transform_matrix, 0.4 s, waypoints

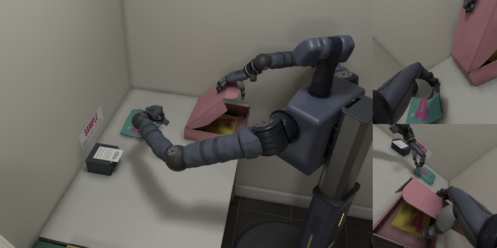R 503 -69 229, 9 5 -100, 85 52 10, 96, tips 15 -11 123, 21 104 124, 4 106 125, -12 107 122, -28 105 102. L 671 212 117, 15 -40 -90, -53 73 -42, 0, tips 15 -41 124, 21 -51 126, 4 -49 125, -12 -51 122, -28 -53 109. Base. Camera -474 1068 1264, 58 -51 -63, -66 -75 0
right matrix: -0.522 0.848 0.087 0.503 0.853 0.520 0.048 -0.069 -0.004 0.099 -0.995 0.229; gripper: 0.096; thumb: 0.015 -0.011 0.123; index: 0.021 0.104 0.124; middle: 0.004 0.106 0.125; ring: -0.012 0.107 0.122; little: -0.028 0.105 0.102
left matrix: -0.831 -0.535 0.152 0.671 -0.546 0.734 -0.404 0.212 0.105 -0.419 -0.902 0.117; gripper: 0.000; thumb: 0.015 -0.041 0.124; index: 0.021 -0.051 0.126; middle: 0.004 -0.049 0.125; ring: -0.012 -0.051 0.122; little: -0.028 -0.053 0.109
base: 0.000 0.000 0.000

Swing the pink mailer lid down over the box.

right matrix: -0.521 0.852 0.061 0.503 0.854 0.520 0.033 -0.069 -0.003 0.069 -0.998 0.225; gripper: 0.084; thumb: 0.015 -0.008 0.124; index: 0.021 0.092 0.127; middle: 0.004 0.102 0.126; little: -0.028 0.104 0.103
left matrix: -0.831 -0.535 0.151 0.672 -0.546 0.734 -0.404 0.212 0.106 -0.418 -0.902 0.116; thumb: 0.015 -0.044 0.123; index: 0.020 -0.048 0.125; little: -0.028 -0.054 0.109
